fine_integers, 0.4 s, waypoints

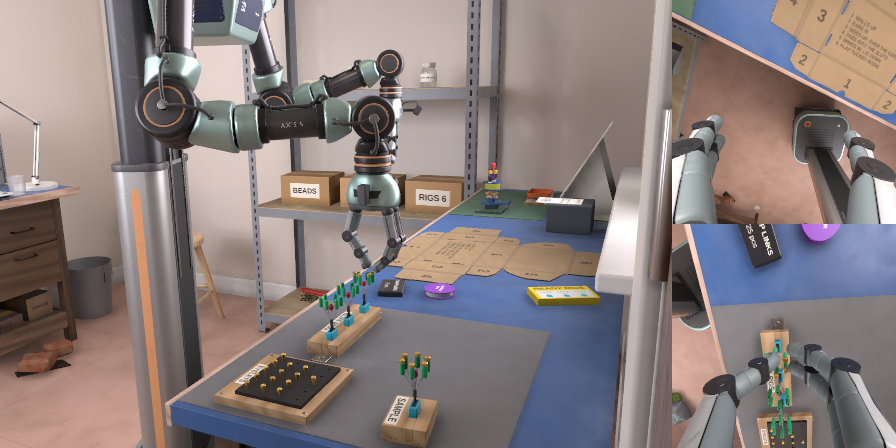R 375 -330 106, -1 0 -100, 92 -39 -1, 7, tips 0 -13 145, 12 11 146, -12 12 147. L 420 313 209, 0 0 -100, 0 -100 0, 126, tips 0 75 145, 12 -74 147, -12 -74 147. Base. Camera 383 -1301 389, -7 97 -22, 100 6 -3
37457,-33041,10610,-26171,-17280,52,708,0,-1283,14541,1151,1100,14639,-1151,1168,14691,41983,31280,20871,31411,-2,-35,12610,0,7515,14544,1152,-7409,14653,-1151,-7409,14653,0,0,0

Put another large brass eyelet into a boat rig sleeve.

31613,-46689,12040,-27642,-14802,35,771,0,-1299,14538,1151,1149,14655,-1152,1139,14690,41962,31232,20898,31411,-2,-17,12610,0,7515,14544,1151,-7410,14652,-1152,-7410,14652,4,5,1
